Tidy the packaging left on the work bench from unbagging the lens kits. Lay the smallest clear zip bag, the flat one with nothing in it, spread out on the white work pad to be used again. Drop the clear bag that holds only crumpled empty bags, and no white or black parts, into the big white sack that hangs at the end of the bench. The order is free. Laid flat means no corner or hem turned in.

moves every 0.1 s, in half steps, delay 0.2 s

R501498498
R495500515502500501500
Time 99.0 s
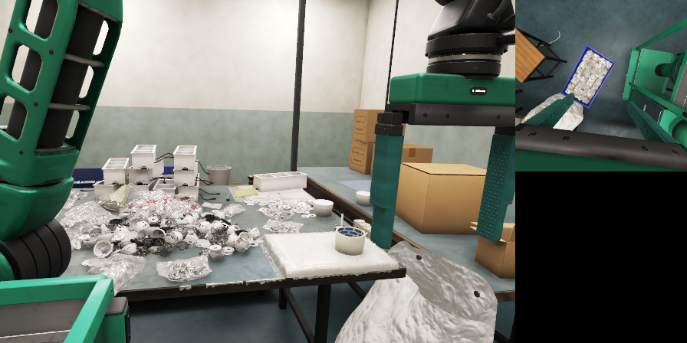C512 R551534330500600500402500481128e454449346

R483500541506502502500
R470500566508502501500
R462502584510502501500
R457502593512502502500
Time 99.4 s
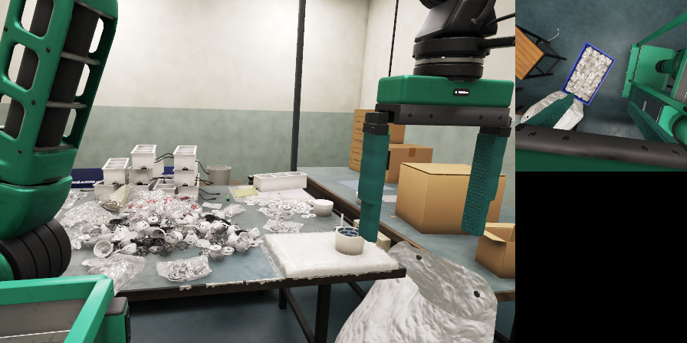C512 R548534336499600502402500482128e452448346

R457502593512502502500
R456500595514502502500
R456500597514502502500
R456500595514502502500
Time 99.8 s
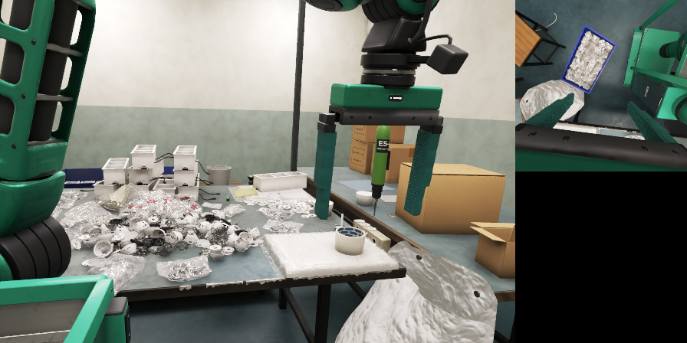C512 R539535357499600510401501483128e443445348

R456500597514500502500
R455502593514502502500
R457500593514502502500
R457500593514502502500
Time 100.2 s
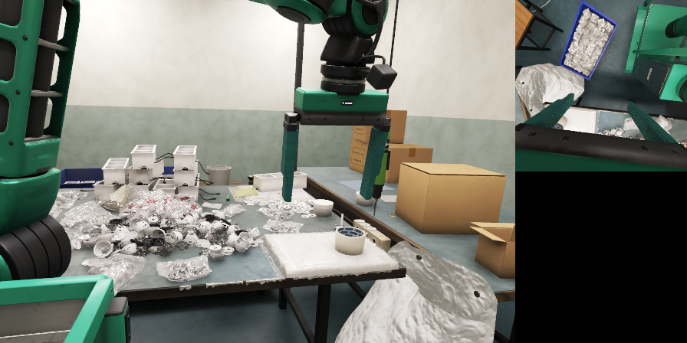C512 R529535379498598519401501484128e436443349

R457500593512502502500
R457500593512502502500
R456500597514502502500
R456500595514500502500
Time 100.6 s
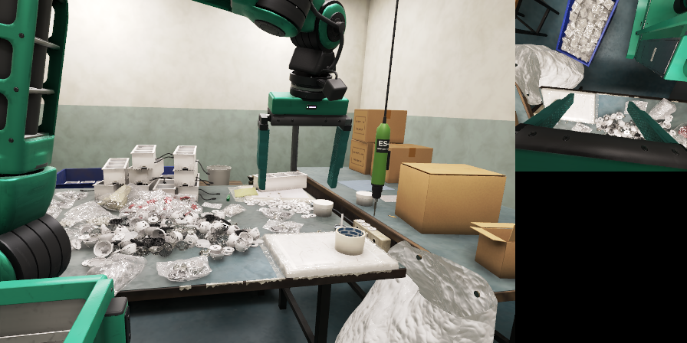C512 R519536400498596527401501486128e431442352

R457500593512502502500
R457500593512502502500
R457498593514502502500
R456500595514502502500
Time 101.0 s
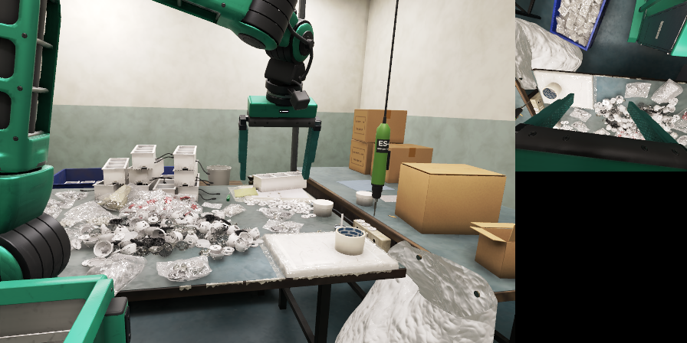C512 R509536421497594535401501488128e427442354

R456500595514502502500
R456498595512502502500
R457498593512502502500
R457500591513502500500
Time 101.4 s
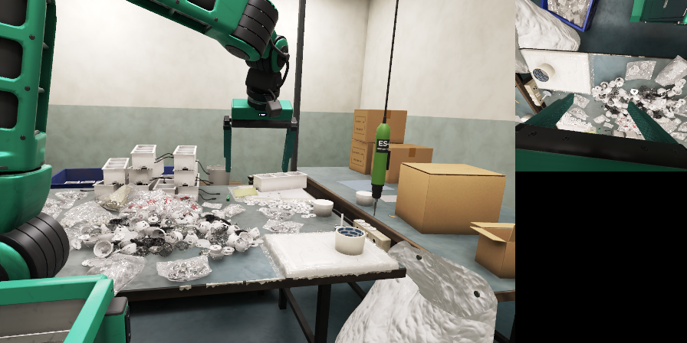C512 R499537442496590544401500490128e426442356

R461500586513502500500e523504514
R464498579512502502500
R473496565510502501500
R479498544506500500500
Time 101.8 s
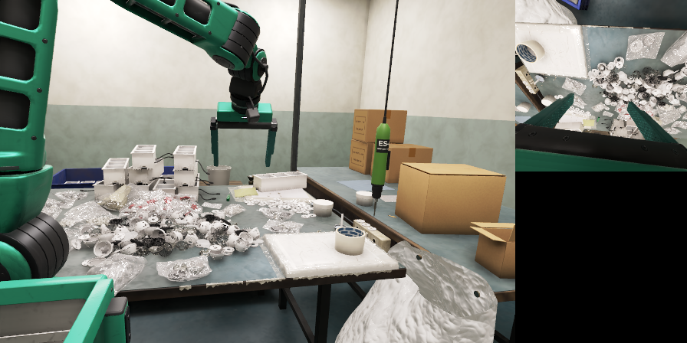C512 R490537463496586551400500491128e426442358

R492498516
hold
R501498496502500501500
hold
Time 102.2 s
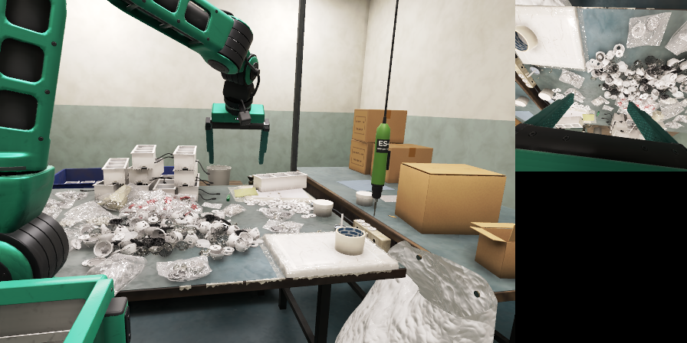C512 R486537471495584554400500491128e428442359

hold
hold
R501496496
R502496494
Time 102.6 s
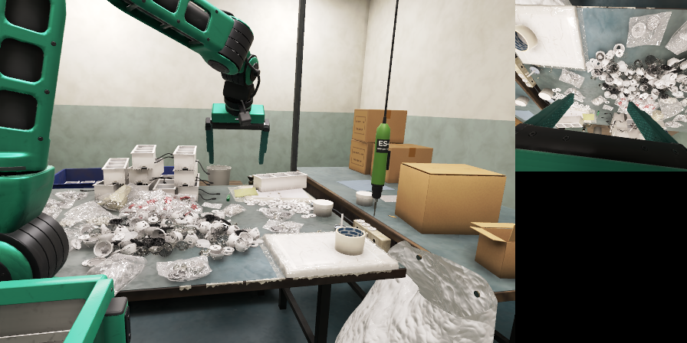C512 R486537471495584554400500491128e428442359

R502496494
hold
hold
R495504515498508506460
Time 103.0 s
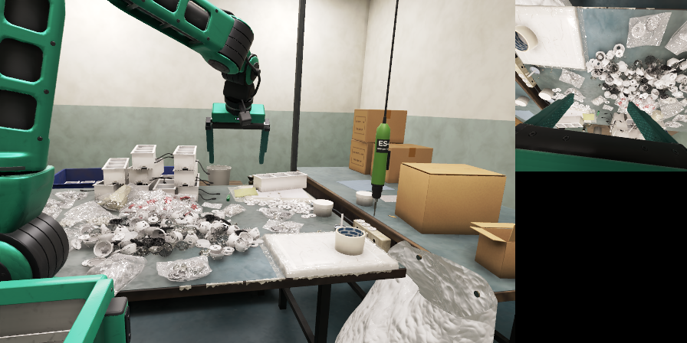C512 R487537470495584554400500491128e428442359

R488512536498518512460
R485518552497524516460
R483518560496526520500
R480520561494528519460
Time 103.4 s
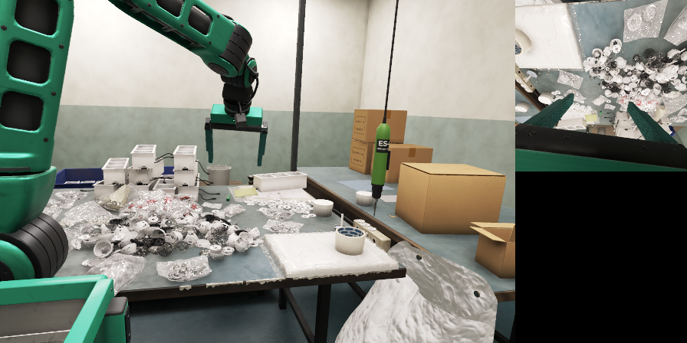C512 R485539476495584554400494500128e430442361

R480522561494528519460
R479520565496530520460
R481522563495530522460
R479520565496530520470
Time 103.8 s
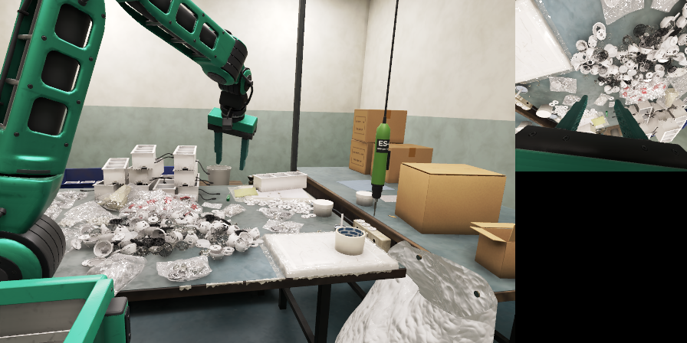C512 R481544490493586550405479522050e439445367

R482520561496528520500e558534561
R478518562498528520500e557536563
R481522563496530520500
R479520565496530520500
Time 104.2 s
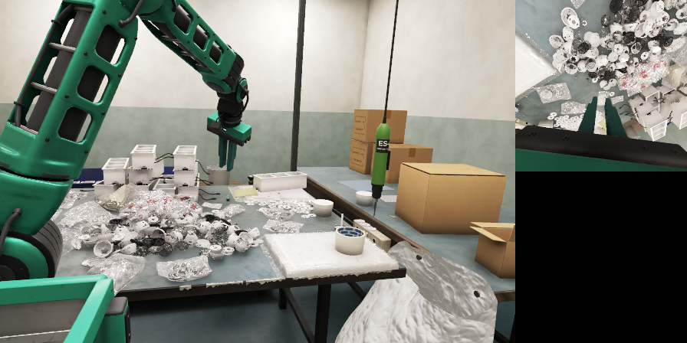C512 R476549505490587549416466543018e449449376

R479520563496528520500
R479520563496528520500
R481520565496530520500
R481518563498530520500
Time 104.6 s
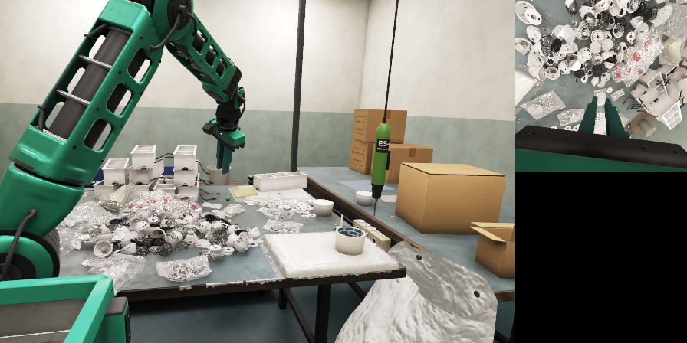C512 R471554519487587547434457562018e457456387

R479520563498528520500
R479520563496528520500
R479520563496528520500
R479518563496530520500
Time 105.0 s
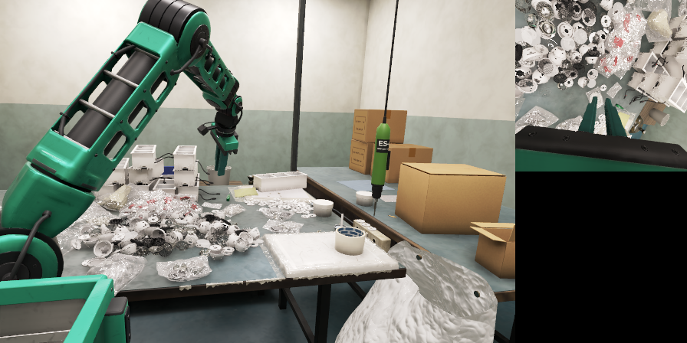C512 R467559534484587547457451576018e462464399

R481520565496530520500
R478524567496528520500
R476532566498528520500
R469552557499520515500
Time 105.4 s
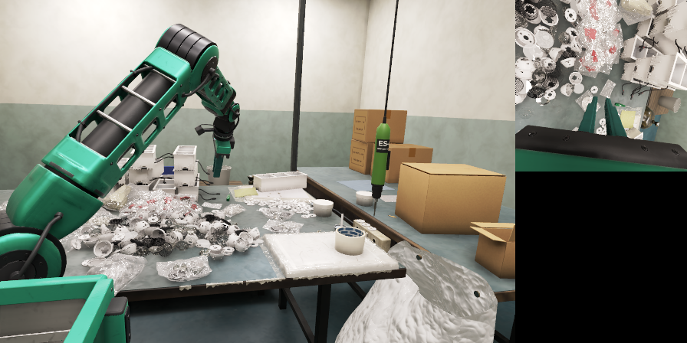C512 R462564549482586547483450585018e465474412

R465572548499512508500
R464584539499506504500
R467582529
R469578524
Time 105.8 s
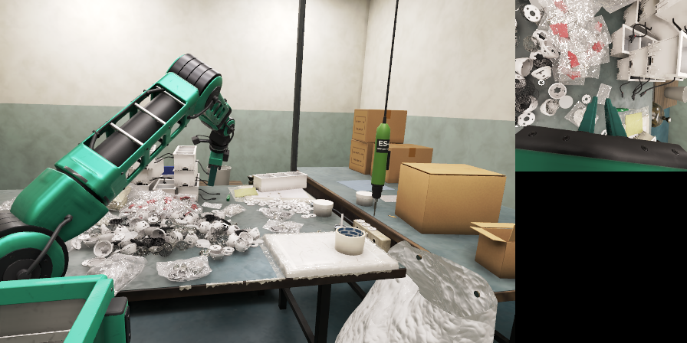C512 R455578561479586547499452587018e465486425

R475564519
R478552516
R484540511
R490520505
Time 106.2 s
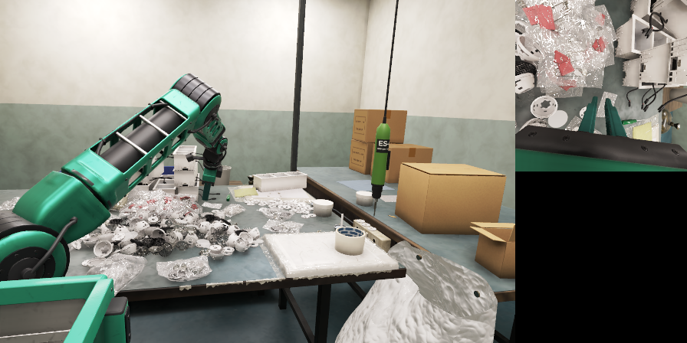C512 R448594567479586547499452588018e464495434

hold
hold
R503498497
hold
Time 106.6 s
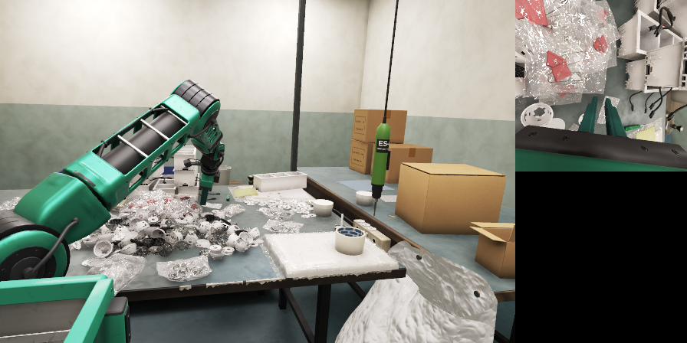C512 R447598568479586547499451587018e463499437

R499500502
R496502505
R496504505502500501500
R496502505
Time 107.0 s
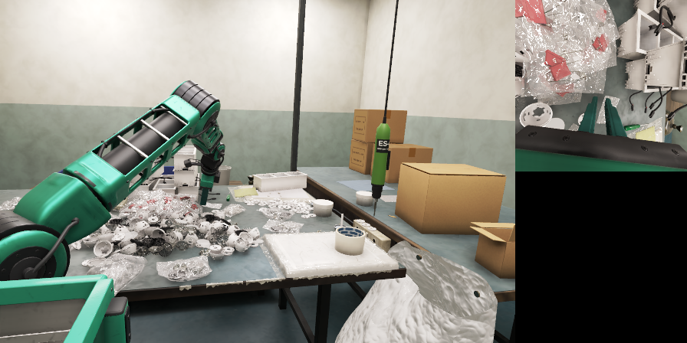C512 R446599569479586547499451587018e463499437

R496502505
R496502507
R498502506
R496502505
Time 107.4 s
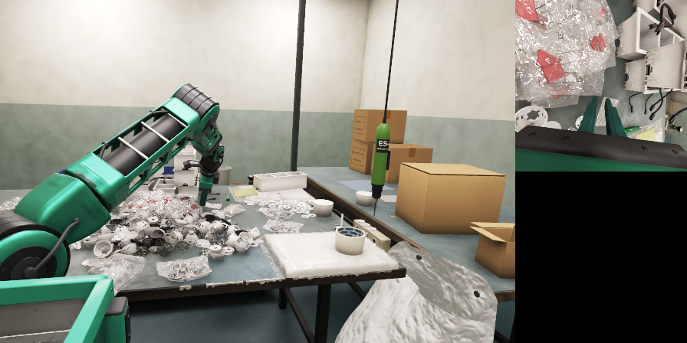C512 R446600571479585548499451587018e462501438

R496502505
R496504507
R496504505
R496502505503502499500
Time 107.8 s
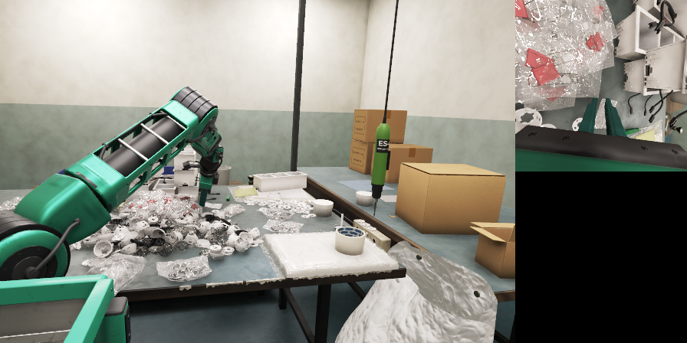C512 R445601573479585548499451587018e461502440

R496502505
R496504505
R499506502
R500506500
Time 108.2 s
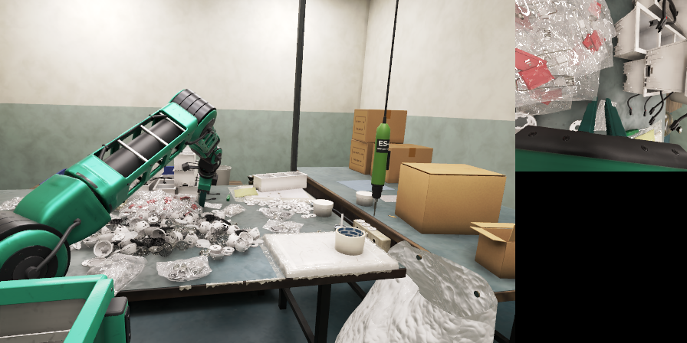C512 R444602575480585549500450587018e460504441

R501508498
R499510496
R501508496
R499498496
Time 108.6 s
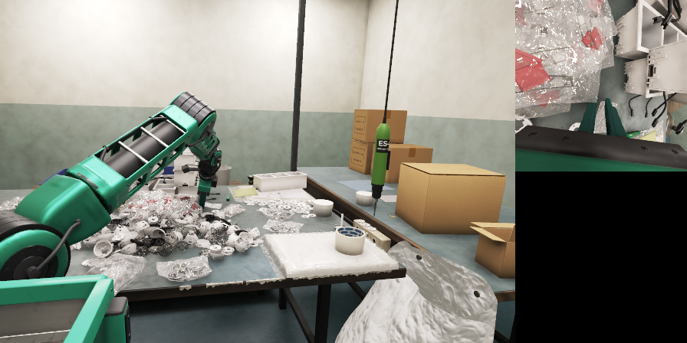C512 R444604575480585549499450587018e460505442

hold
hold
R501498498
hold
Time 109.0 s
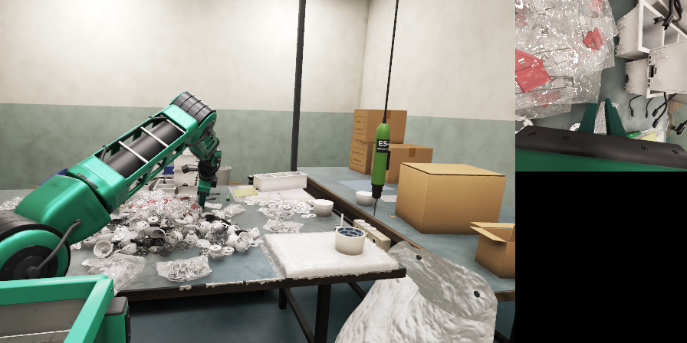C512 R444604575480585549499450587018e460505442

hold
R501498503
R501498509499500502500
R498498512
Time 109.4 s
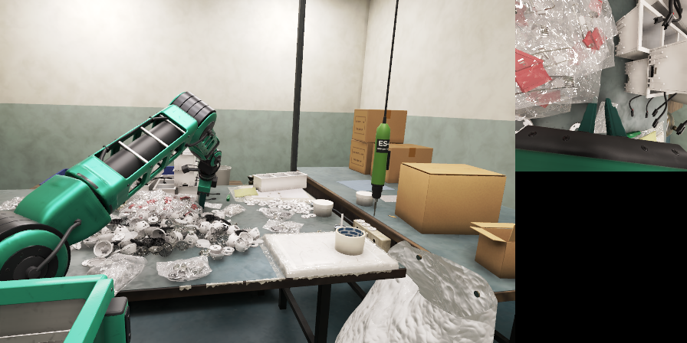C512 R444604575480585549500450587018e460505442

R498498512500498500500
R498498506500498500500
R500498500
hold
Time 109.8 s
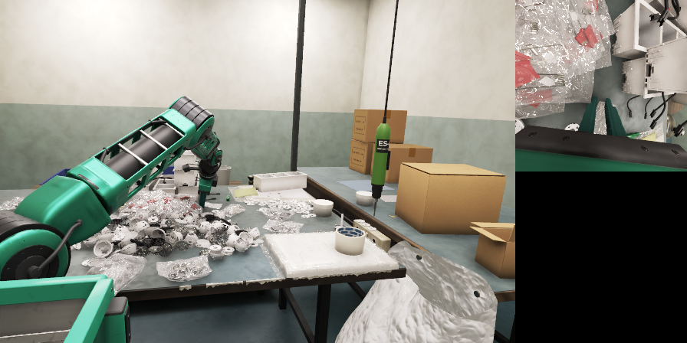C512 R443604578479585548499451587018e458508445

hold
R501498498500500500482
hold
hold
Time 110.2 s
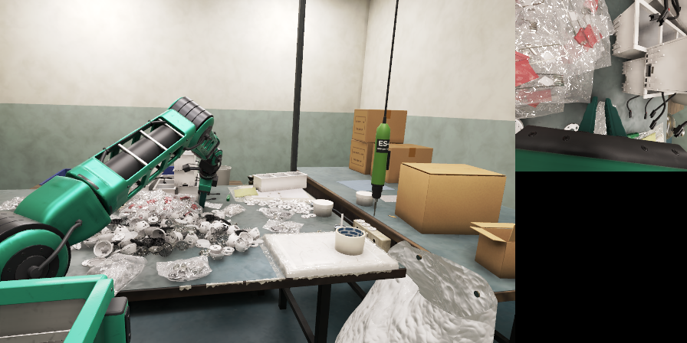C512 R443604578479585548499451587018e458508445

hold
hold
hold
R502482494
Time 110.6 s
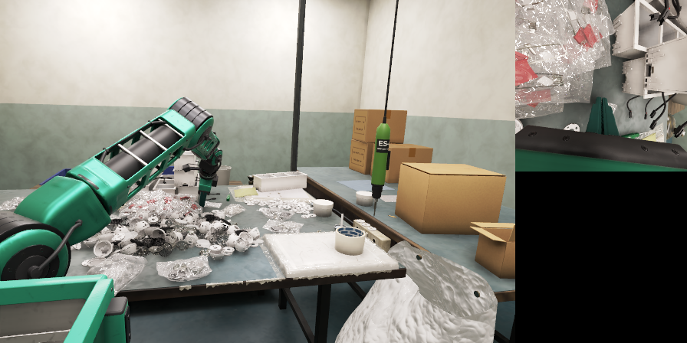C512 R443605578479586547499451587001e458508445

R504454493
R511424487
R519410481
R527408475
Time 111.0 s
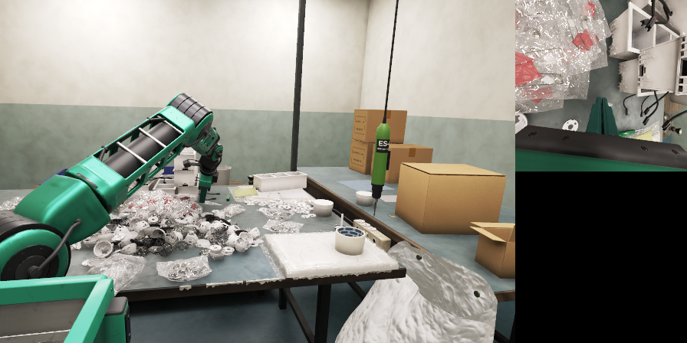C512 R444598577479585548499451587001e458506444

R533412471
R535418471
R529430476
R523450482
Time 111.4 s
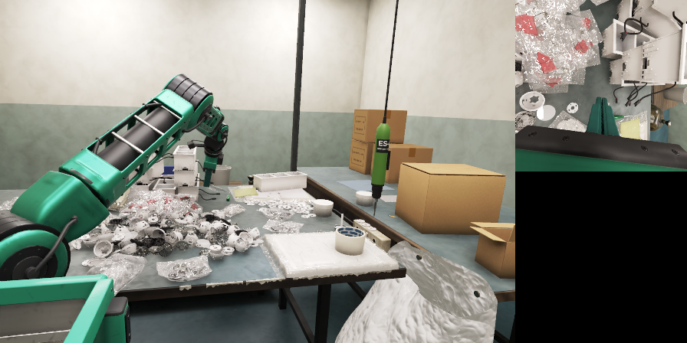C512 R450579572479585548499451587001e459495437

R510476489
hold
hold
hold
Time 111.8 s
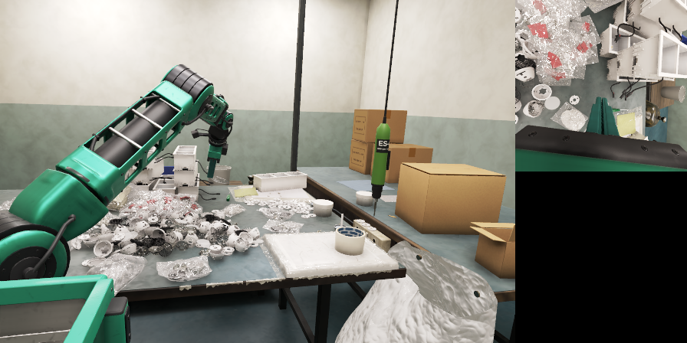C512 R454571570479585548499451587001e460490433

hold
hold
hold
hold
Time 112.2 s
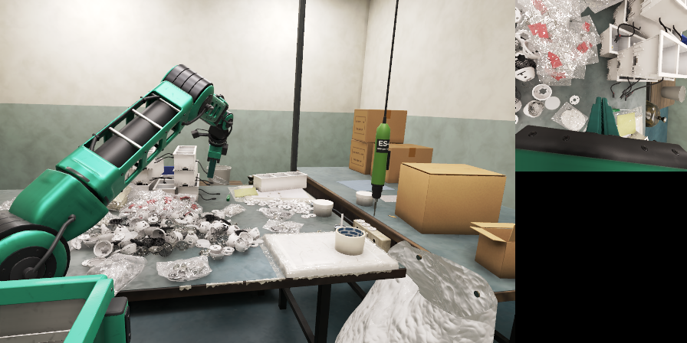C512 R454571570479586548499451587001e460491433

R519496473
R539496445501500498500
R558492424
R559494416501500496500
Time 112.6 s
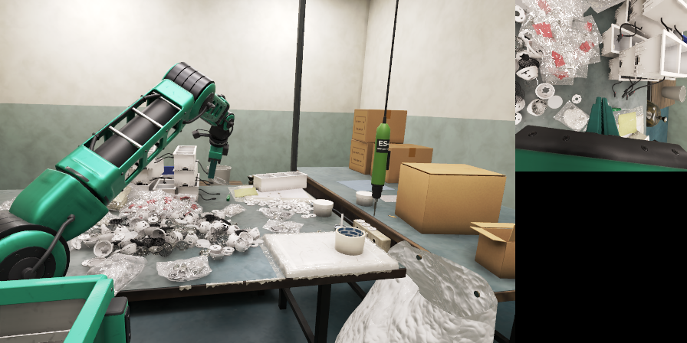C512 R456571566480586548499451587001e461489431

R567492412
R565494410501500498500
R570496409499500497500
R565492410499500496500
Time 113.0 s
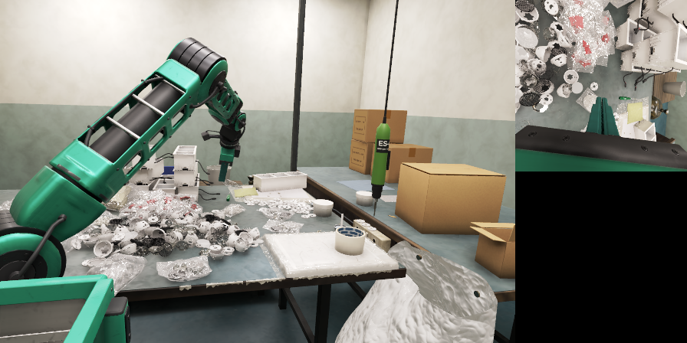C512 R470570549482586549498450587001e469480416

R565494412
R565492410501500498500
R567494412501500498500
R567492410499500496500e517494459
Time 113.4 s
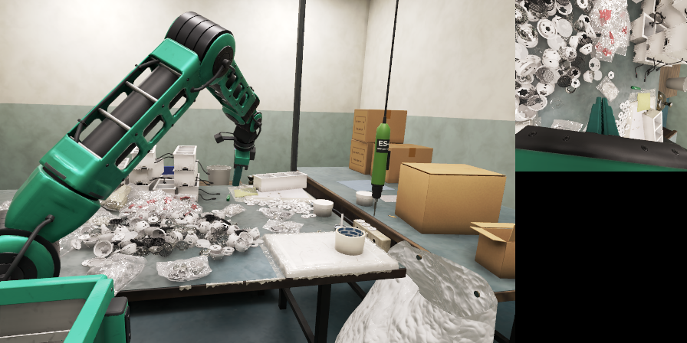C512 R484569529485586549497450587001e474472399

R567496410e517496461
R565494410501500498500
R567494410501500498500
R565494412499498496500
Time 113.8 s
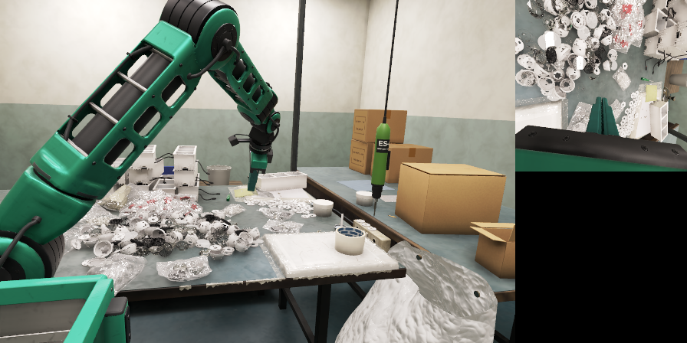C512 R499568510487586549496450586001e477467385

R565494410
R565496412501500498500
R564516414501500498500
R556534419
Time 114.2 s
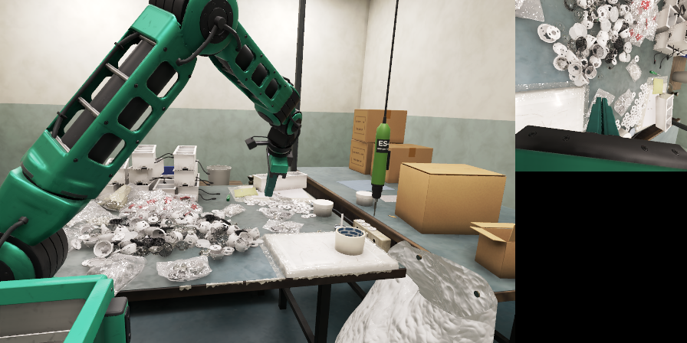C512 R513567491489586549494450586001e476463372

R550554424
R544568430e540530492
R538574441e545534498
R529572449e541534505
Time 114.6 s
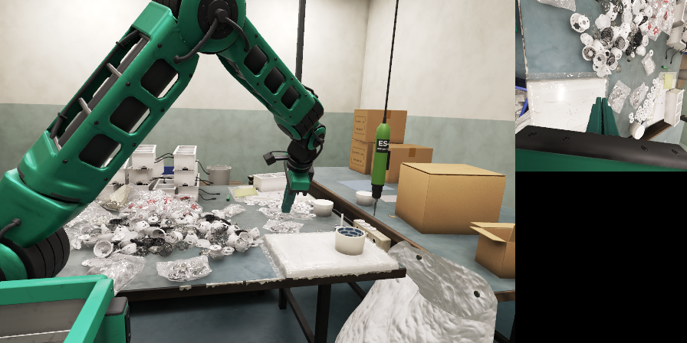C512 R525576474490586550493449586001e480464364

R519568462e534532511
R506556475e529528516
R502546482e523524518
R502532488e518520521
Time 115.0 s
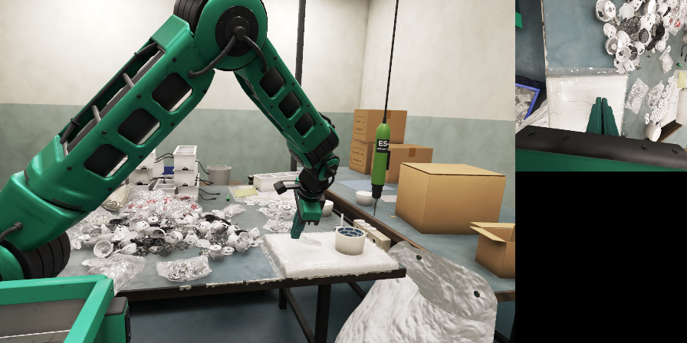C512 R530592465489586550493449586001e487470361

R500518494e512514521
Re506508519
hold
hold
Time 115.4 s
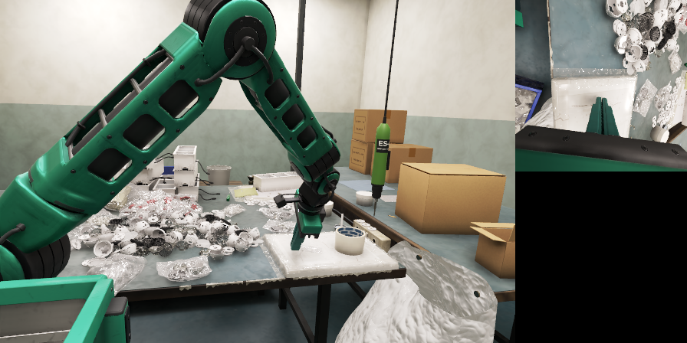C512 R530598463489586550493449586001e490473361

hold
hold
hold
hold
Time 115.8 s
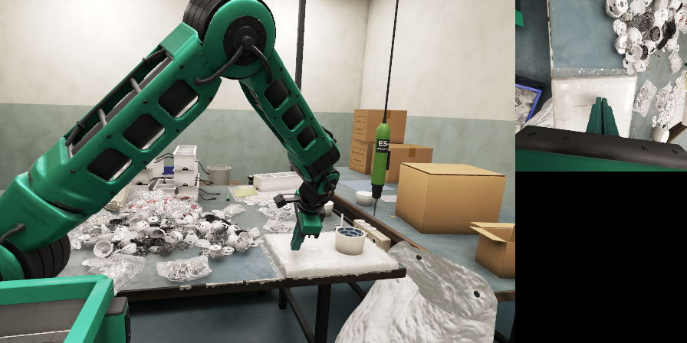C512 R530598463490586550493450586001e490472361

R501498498500500500538
hold
hold
hold
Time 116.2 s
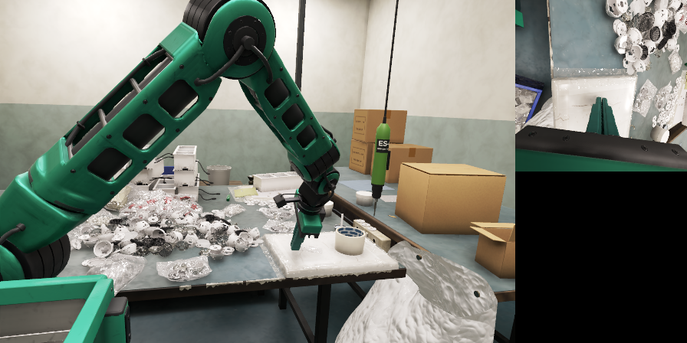C512 R530598463490586550493450586001e490472361

hold
hold
hold
hold
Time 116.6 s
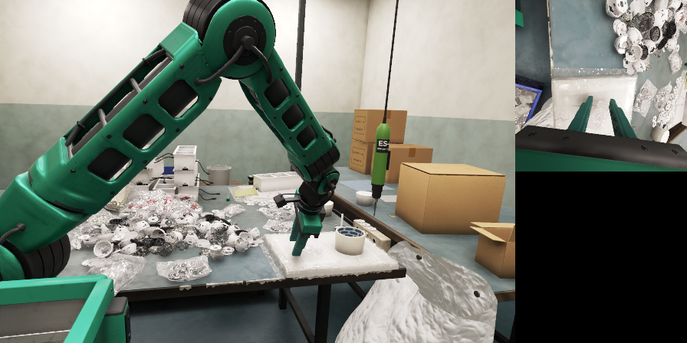C512 R530598463490586550493450586039e490472361

R500494500496502499500
R502488501488506498500
R503484503480510498500
R505482504473512498500
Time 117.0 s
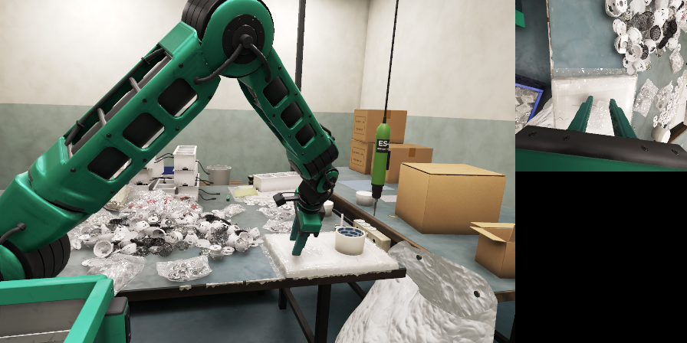C512 R530597463491587548494452587039e490472362

R504482506469514498500
R504486508467514498500
R506494508470514496500
R505500510470514496500
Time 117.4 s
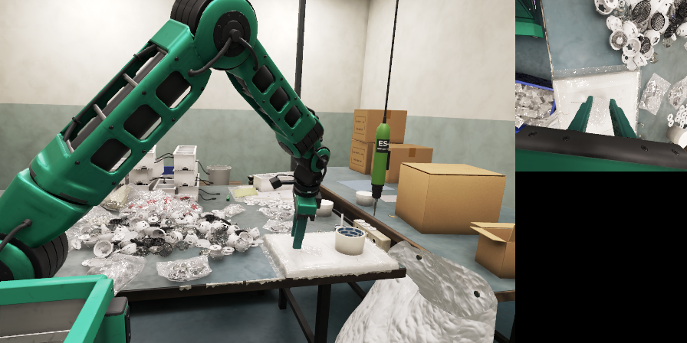C512 R531594465495595529502471596039e484469372

R503504509470514496500
R503504509473512498500
R502512507480508498500
R501530503488506498500
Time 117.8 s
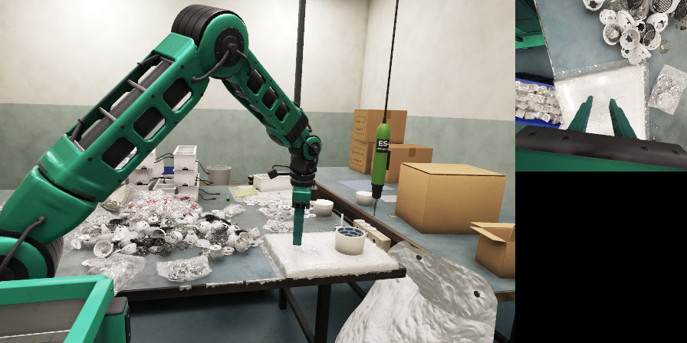C512 R532594467499600508512492599039e480471387

R500536500494502498500
R503530497
R501520498
hold
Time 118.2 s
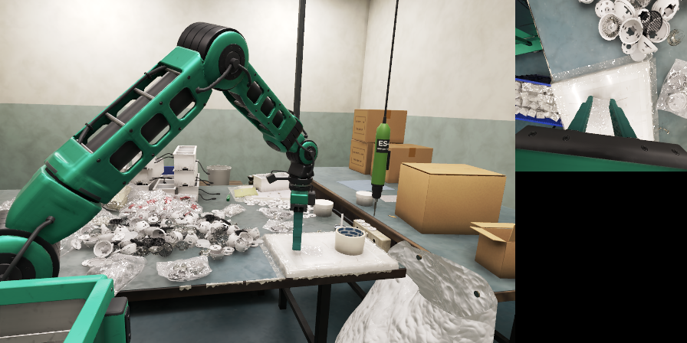C512 R532600468501600500515500599039e480475396

R499490497
R501470498
R501450498
R501438498
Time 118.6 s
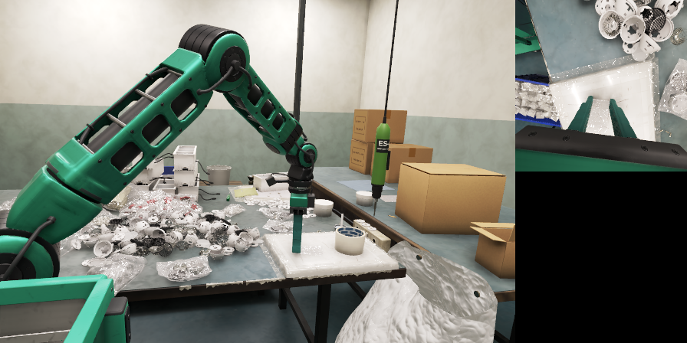C512 R532601468501600500515500599039e480476397

R501448498
R501472498
R499496497
hold
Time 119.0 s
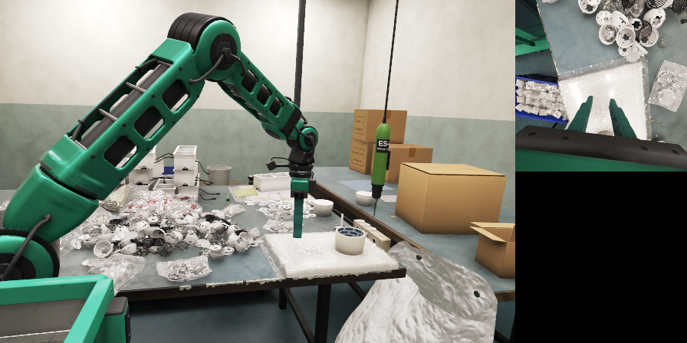C512 R533590468501600500515500599039e476471395

hold
R477494493500490500517
R452490486500478500500
R430486483500470500500e472478497
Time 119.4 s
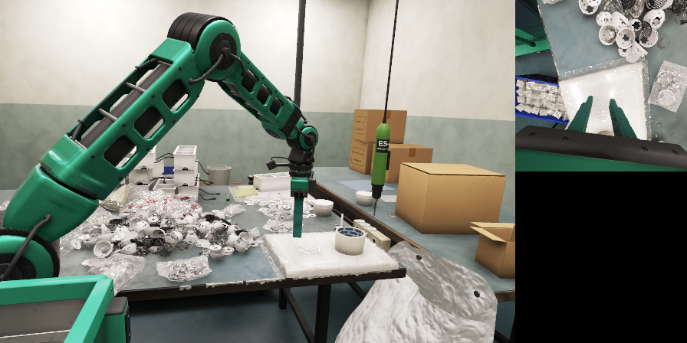C512 R532590468501600500514500599039e476471395

R422488481499466502500
R416484479499464502500
R416484479500462500500
R414484480500462500500
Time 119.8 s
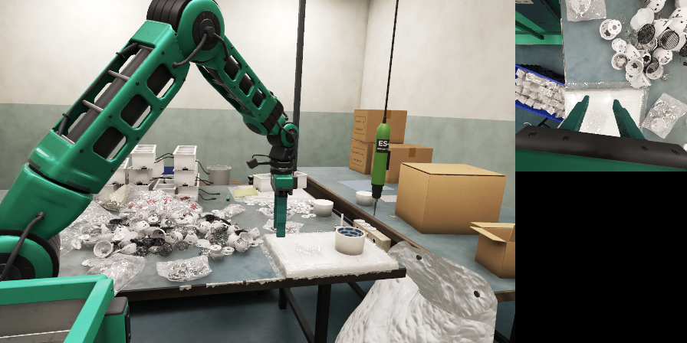C512 R516587465501600500491500600056e469464390

R418486480499464502500
R414484480499462502500
R418484480499464502500
R414484480499462502500
